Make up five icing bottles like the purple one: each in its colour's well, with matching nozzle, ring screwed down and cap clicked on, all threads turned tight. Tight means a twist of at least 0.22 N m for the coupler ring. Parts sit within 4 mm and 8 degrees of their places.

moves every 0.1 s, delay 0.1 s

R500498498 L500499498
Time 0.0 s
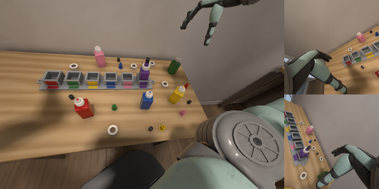C555 R546531334500600500446500584081t513490603i518589604m503590605e617518280 L434531286500600500554500416080t513510603i518411604m503410605e391504218

B501503497
B503512488
B505525476
L495499497 B508537465
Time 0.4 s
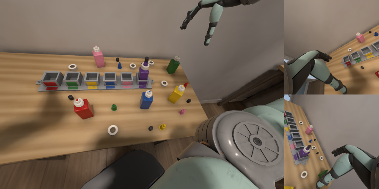C555 R546532334499600499446500584081t513490603i518589604m503590605e615518280 L433531286499600500554500416080t513510603i518411604m503410605e389504217

B510546456
B512553449
R500499500 B514558444
B515560442
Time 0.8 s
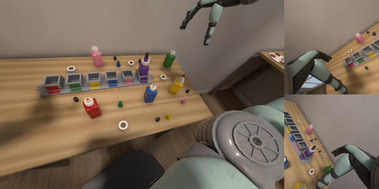C555 R546531334500600500446500584081t513490603i518589604m503590605e617518281 L433531286500600500554500416080t513510603i518411604m503410605e391505218

B515560441
B514557444
B513551450
B511544457
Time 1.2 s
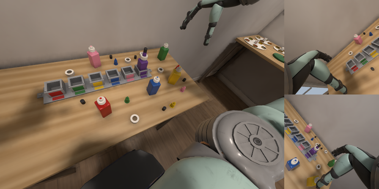C555 R546531335500600500446500584081t513490603i518589604m503590605e618518281 L434531286500600500554500416080t513510603i518411604m503410605e392504219

B508535466
B505524478
B502511489
hold
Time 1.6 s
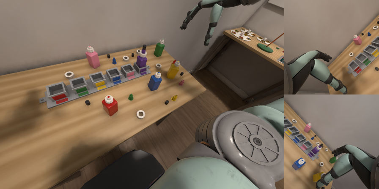C555 R546531334500600500446500584081t513490603i518589604m503590605e619518281 L434531286501600500554500416080t513510603i518411604m503410605e393504219

hold
hold
hold
hold
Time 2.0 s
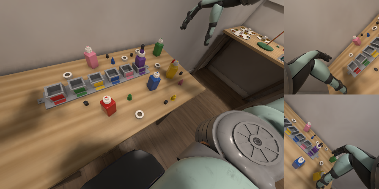C555 R546531334500600500446500584081t513490603i518589604m503590605e617518280 L433531286500600500554500416080t513510603i518411604m503410605e391504218

hold
hold
hold
hold
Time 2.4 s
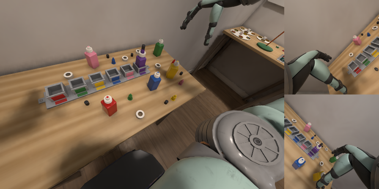C555 R546531334500600500446500584081t513490603i518589604m503590605e617518280 L434531286500600500554500416080t513510603i518411604m503410605e391504218

R499498500501500500500
R499497503503500500500
R499496507506499500500
R498494511509499500500
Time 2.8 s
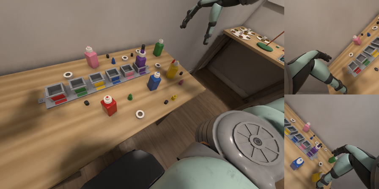C555 R546531337500600504446496584081t513490603i518589604m503590605e617518280 L434531286500600500554500416080t513510603i518411604m503410605e391504218

R498493514512499500500e499498501
R497491518515498499500e499497499
R497488521519497498500e499498500
R496484522522495497500e499499501
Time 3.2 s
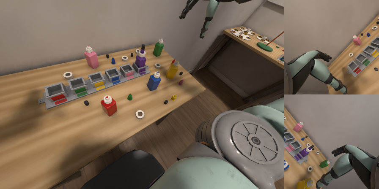C555 R545527346501597526443479579081t513490603i518589604m503590605e617517280 L434531286500600500554500416080t513510603i518411604m503410605e391504218

R496480523525494496500e500498500
R495477523528492494500e499498500
R493474521531490492500e499498500
R490471518533488489500e499499501
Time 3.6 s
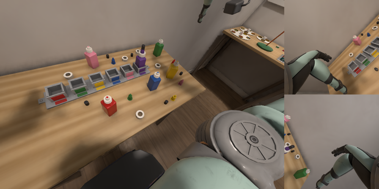C555 R543519357503581558433459562081t513490603i518589604m503590605e617517280 L433531286500600500554500416080t513510603i518411604m503410605e391504218

R486468513536486486500e499498500
R482467506538484483500e499498500
R478469498540482480500e499498500
R474474490541480476500e499498500
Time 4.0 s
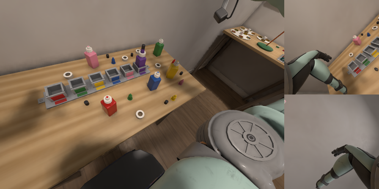C555 R535503362498531595411457512081t513490603i518589604m503590605e616516279 L434531286500600500554500416080t513510603i518411604m503410605e391504218

R471481482542479473500e499498501
R468490474542477469500
R468496469545477465500
R472498467551478464500
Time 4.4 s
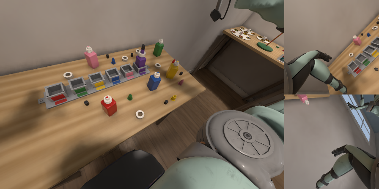C555 R520496353466476591406510468081t513490603i518589604m503590605e616515279 L433531286500600500554500416080t513510603i518411604m503410605e391504218

R477500467557479463500
R482507469561480462500e499507512
R487516472561480462500e498508514
R493527478559480461500e497507514
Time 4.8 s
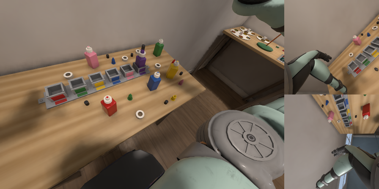C555 R510499337420450534443581487081t513490603i518589604m503590605e616517282 L433531286500600500554500416080t513510603i518411604m503410605e391504218

R500534486557480461500e497506513
R507539493553480461500e496505513
R515540502548481460500e496504513
R521538509543482460500e496503513
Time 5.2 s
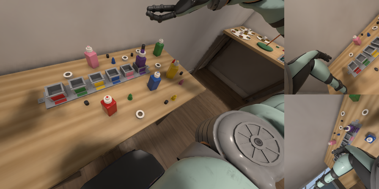C555 R512516333401492485486589544081t513490603i518589604m503590605e616519285 L434531286500600500554500416080t513510603i518411604m503410605e391504218

R527535515538483460500e495502512
R532529519533485461500e495502511
R535522521528488463500e495502511
R536516521523490465500e495501510
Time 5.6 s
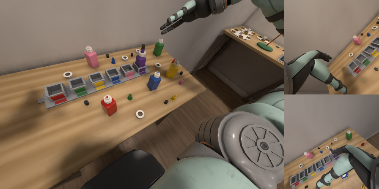C555 R528534341427565478515547587081t513490603i518589604m503590605e614521290 L434531286500600500554500416080t513510603i518411604m503410605e391504218

R535510520518492467500e495500510
R534505518515494470500e494500510
R531500516512496473500e495499508
R528498513509498476500e495499508
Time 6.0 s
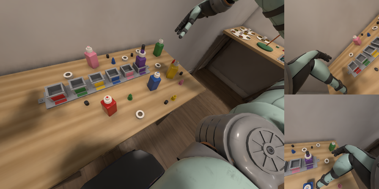C555 R544538350465593490520517596081t513490603i518589604m503590605e613521293 L434531286500600500554500416080t513510603i518411604m503410605e391504218

R525496510507499479500e496499507
R521494507505499483500e496499506
R517494505504500486500e497499505
R513495503503500489500e497500505
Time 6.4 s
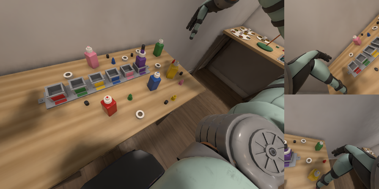C555 R554538355489599497521505598081t513490603i518589604m503590605e612521294 L434531286500600500554500416080t513510603i518411604m503410605e391504218

R509495502502500492500
R506496501501500495500
R503497499501500497500
hold
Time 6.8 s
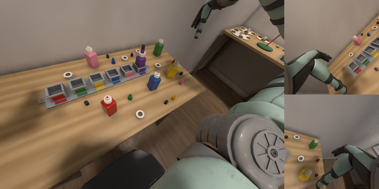C555 R558536356500600500521500598081t513490603i518589604m503590605e611521295 L434531286500600500554500416080t513510603i518411604m503410605e391504218

hold
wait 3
R499497497
hold
hold
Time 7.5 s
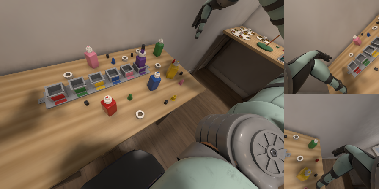C555 R558536356500600500522500598081t513490603i518589604m503590605e611521295 L434531286500600500554500416080t513510603i518411604m503410605e391504218

R499509498t500501500i500499500m500499500 L491499491500499500500
R499522499500499501500t500506501i500494501m500493500 L482499484500497500500
R499533499t500511501i500489501m500488500 L474498478500496500500
R499541498500498500500t500513501i500487501m500488500 L470498475500496500500
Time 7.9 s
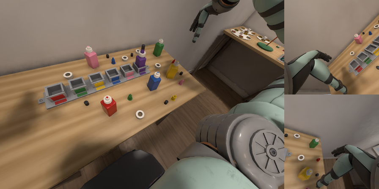C555 R558543356500600500521500598079t513493604i518585605m503586605e613522292 L428531282500600500556500417080t513510603i518411604m503410605e388505210

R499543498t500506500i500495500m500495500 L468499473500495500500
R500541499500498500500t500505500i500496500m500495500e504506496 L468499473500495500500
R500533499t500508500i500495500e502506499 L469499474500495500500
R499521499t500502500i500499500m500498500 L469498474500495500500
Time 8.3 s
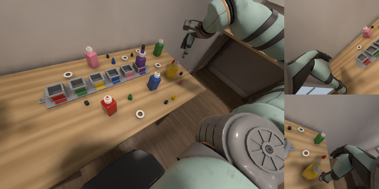C555 R557562356500600500518500598060t513503605i518575606m503576605e615525290 L414531271500600501562500422080t513510603i518411604m503410605e384510194

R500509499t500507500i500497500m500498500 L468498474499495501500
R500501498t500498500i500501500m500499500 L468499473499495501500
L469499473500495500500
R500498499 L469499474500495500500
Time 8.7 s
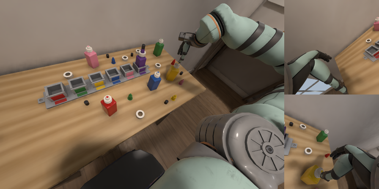C555 R557567356500600500518500598053t513507605i518573606m504574605e616525289 L400531259500600500568500426080t513510603i518411604m503410605e384514177

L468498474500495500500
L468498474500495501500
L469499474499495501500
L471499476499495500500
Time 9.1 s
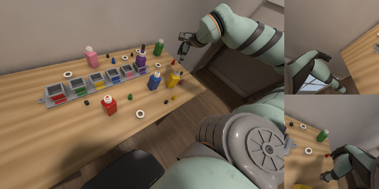C555 R557567356500600500518500598056t513505605i518574606m504574605e615524290 L386531248500600501573500432080t513510603i518411604m503410605e388518164

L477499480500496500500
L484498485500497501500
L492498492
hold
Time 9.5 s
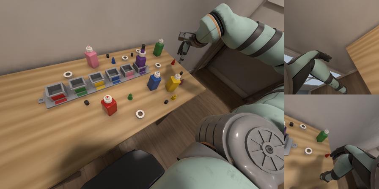C555 R557566356500600500518500598056t513505605i518574606m504574605e615525290 L377531241500600500576500436080t513510603i518411604m503410605e390519158

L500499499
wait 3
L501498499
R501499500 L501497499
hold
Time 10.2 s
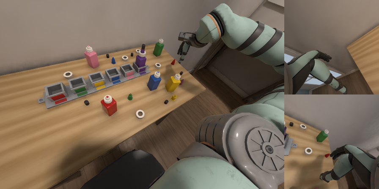C555 R557567356500600500518500598056t513505605i518574606m504574605e615524290 L376531241500600500577500436080t513510603i518411604m503410605e390519158

hold
hold
R501491497501504500500
R501485496501509501500
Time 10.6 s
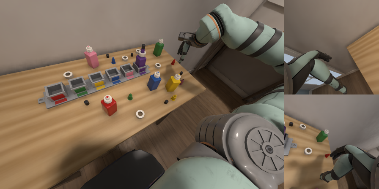C555 R558565356500600500520500598056t513505605i518574606m504574605e615524290 L377530241500600500577500436080t513510603i518411604m503410605e390519158

R500486495500514500500
R499490494500517500500
R499494494500518500500
R500496493500519500500
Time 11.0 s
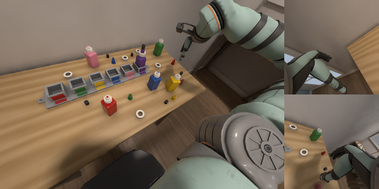C555 R557561354499600500543500590056t513505605i518574606m504574605e613522294 L377530241500600500577500436080t513510603i518411604m503410605e390519158

R500497493500519500500
R500498493500519500500
R500499493500519500500
R499499493500519500500
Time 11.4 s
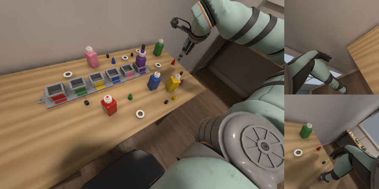C555 R557561351499600501568500574056t513505605i518574606m504574605e609521299 L377530241500600500577500436080t513510603i518411604m503410605e390519158

R499500494499519500500
R500500494499518500500
R500500495500514500500
R500500496500511500500
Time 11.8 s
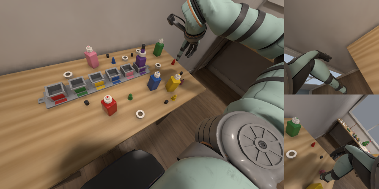C555 R557561349499600501585500553056t513505605i518574606m504574605e605521304 L377530241500600500577500436080t513510603i518411604m503410605e391519158

R500499496500509500500
R500499496500508500500e494495504
R501500496500511500500e492491503
R500499494500516500500e490489505
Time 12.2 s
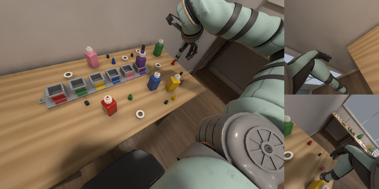C555 R556563348499600501592501540056t513505605i518574606m504574605e602520306 L376531241500600500577500436080t513510603i518411604m503410605e390519158

R500500493499518499500e488491507
R500500494499519499500e490491506
R500500494500519500500e490491505
R500500492500519500500e491491504
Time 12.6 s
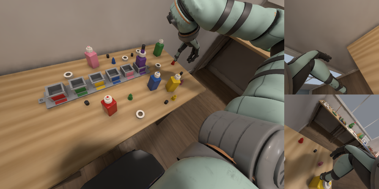C555 R556563345500600500599500512056t513505605i518574606m504574605e598515308 L377531241500600500577500436080t513510603i518411604m503410605e391519158

R501500492500519500500e491492504
R501500493500519500500e493493503
R500500493500519500500e493494503
R500500494500519500500e494496503
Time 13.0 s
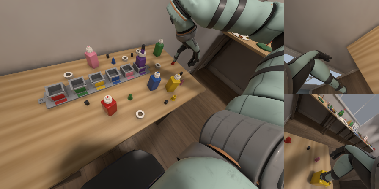C555 R556564342500600501598500482056t513505605i518574606m504574605e595512309 L376531241500600500577500436080t513510603i518411604m503410605e391519158

R500500494500518501500e495498503
R500500493500518501500
R501500493500519500500
R501500493499519500500
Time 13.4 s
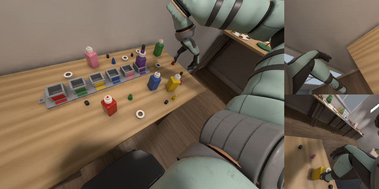C555 R555565340499600501591501458056t513505605i518574606m504574605e595512310 L377531241500600500577500436080t513510603i518411604m503410605e391519158

R500500493499519500500
R500500493500519500500
R501500493500519500500
R501500493500519500500
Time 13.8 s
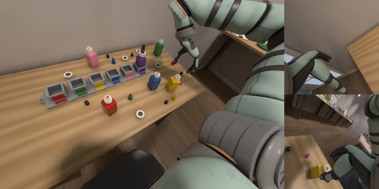C555 R555565337500600500572500431056t513505605i518574606m504574605e595514310 L377531241500600500577500436080t513510603i518411604m503410605e391519158

R500500493500519501500
R500500494500518501500
R500500494500519500500
R500500493500519500500
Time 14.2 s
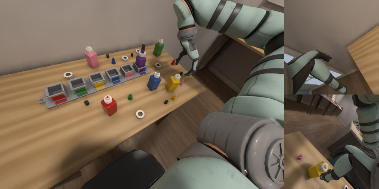C555 R555566335499600501552501415056t513505605i518574606m504574605e597517310 L376531241500600500577500436080t513510603i518411604m503410605e390519158

R500501493500519500500
R500501493500518500500
R500500495500515500500
R501499496500511501500
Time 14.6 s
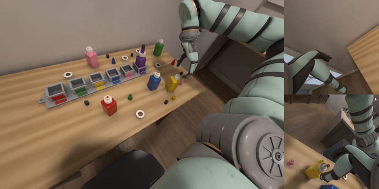C555 R554567332500600501524501403056t513505605i518574606m504574605e601520308 L376531241500600500577500436080t513510603i518411604m503410605e390519158

R501499497500507501500
R500499498
hold
hold
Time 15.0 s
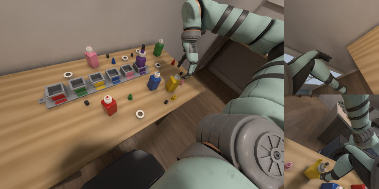C555 R554567331499600501518501402056t513505605i518574606m504574605e602521307 L376531241500600500577500436080t513510603i518411604m503410605e390519158

R501500499
R501509500499500499500
R501519500
R501526500
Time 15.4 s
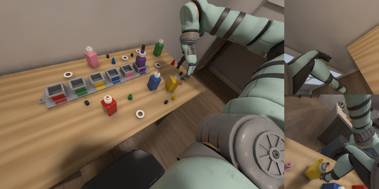C555 R555572332500600500518499402056t513505605i518574606m504574605e602521308 L376531241500600500577500436080t513510603i518411604m503410605e390519158

R501529500t500502500i500498500m500497500
R501524499t500508500i500493500m500492500
R501517499t500511500i500489500m500488500
R500508499t500511500i500489500m500488500
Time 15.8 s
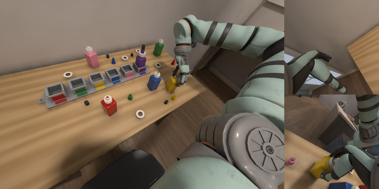C555 R555582332500600499518499402047t513509605i518570606m504569605e601522309 L376531241500600500577500436080t513510603i518411604m503410605e390519158

Rt500501500i500499500m500499500
Rt500507499i500497499m500499499
R501499499t501516497i500493498m500497498
Rt501520496i500489498m500494499
Rm500494499
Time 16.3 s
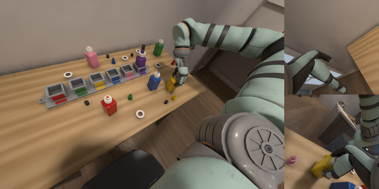C555 R555584332500600500518500402037t513515604i518564605m503564605e601523309 L376531241500600500577500436080t513510603i518411604m503410605e391519158

Rt501520495i499486497m500491498
hold
R500496499m500491498
R500485499
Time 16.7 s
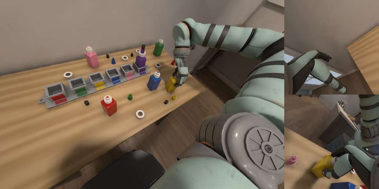C555 R555583332500600500518500402036t513515604i517563605m503564605e601523309 L376531241500600500577500436080t513510603i518411604m503410605e390519158

R500472499501499500500
R498458499501498500500
R494449499500496500500
R485449498500491500500e484485508
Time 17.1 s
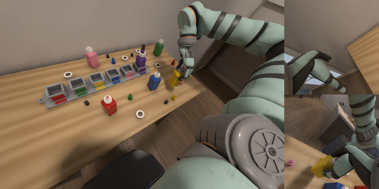C555 R554567332500600501522501402036t513515604i517563605m503563605e601521308 L376530241499600500577500436080t513510603i518411604m503410605e390519158

R476454498500487500500e475477512
R471465499500483499500e469473513 L500499499
R469477498500481499500e465471512
R469486498500481500500e464473509
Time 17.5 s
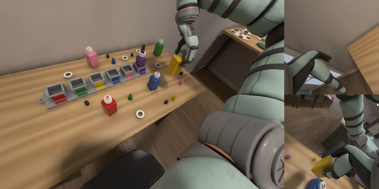C555 R541552331501600501545500410036t513515604i517563605m503563605e589510313 L377531241500600500577500436080t513510603i518411604m503410605e391519158

R469491498500481501500e464478508
R469496498500481500500
R469499499500481500500
R469501499500481501500
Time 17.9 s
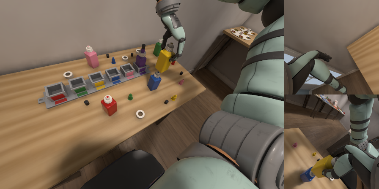C555 R527550331501600500569500427036t513515604i517563605m503563605e574501316 L377530240500600500577500436080t513510603i518411604m503410605e391519158

R470502498500481501500
R470502498500481501500
R469503498500481500500
R469503498500481500500
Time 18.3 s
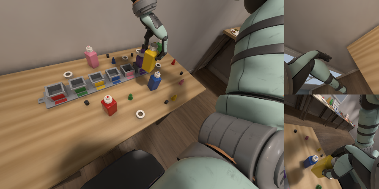C555 R515552331500600500585500447036t513515604i517563605m503563605e563499317 L377530240500600500577500436080t513510603i518411604m503410605e391519158

R469503499500482501500
R470503499500482501500
R470503498501481501500
R470502498501481501500
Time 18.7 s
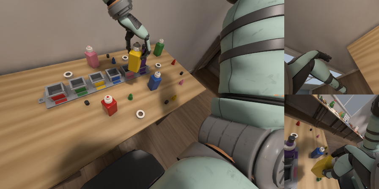C555 R499554330501600500597499478036t513515604i517563605m503563605e544497317 L377530240500600500577500436080t513510603i518411604m503410605e391519158

R470502499500481501500
R470503499500481500500t500520496i500487498
R470504499500481500500
R470504499500481501500
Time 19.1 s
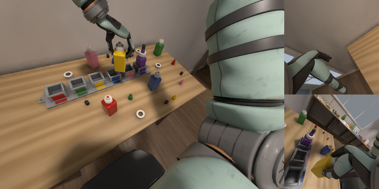C555 R487556330501600500600499503036t513515604i517563605m503563605e534496315 L377530240500600500577500436080t513510603i518411604m503410605e391519158

R470505499501481501500
R470507499501481501500
R471509499500481501500
R471512500500482501500
